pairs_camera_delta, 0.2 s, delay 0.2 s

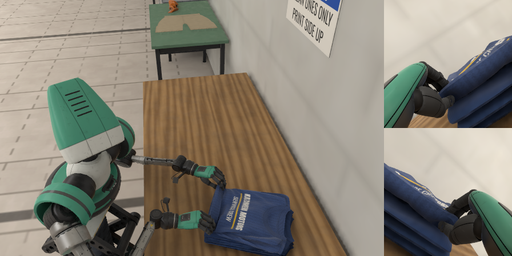R 71 400 1367, 73 56 39, 68 -57 -46, 3, tips 22 43 123, 22 63 127, 3 59 125, -13 52 122, -27 54 109. L 127 275 1529, 67 73 17, -61 40 69, 3, tips 14 -43 122, 19 -62 126, 3 -61 126, -13 -55 122, -28 -55 109. Base. Camera 2019, -3 -80 -60

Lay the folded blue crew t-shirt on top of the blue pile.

R: position x=+7 y=+1 z=-4 rotation rx=+0.0 ry=+0.0 rz=+0.1 grip=-3 thumb thumb_x=-1 thumb_y=+30 thumb_z=-17 index index_x=-2 index_y=-27 index_z=-11 middle middle_x=+1 middle_y=-11 middle_z=-5 ring ring_x=+0 ring_y=+1 ring_z=+0 little little_x=+0 little_y=+0 little_z=+0 | L: position x=+6 y=+0 z=-4 rotation rx=-0.2 ry=+0.0 rz=+0.0 grip=-3 thumb thumb_x=+6 thumb_y=-30 thumb_z=-17 index index_x=+1 index_y=+23 index_z=-9 middle middle_x=+1 middle_y=+12 middle_z=-6 ring ring_x=+1 ring_y=+1 ring_z=+0 little little_x=+0 little_y=+0 little_z=+0 | base forward=+0 left=+0 turn_left=+0.0
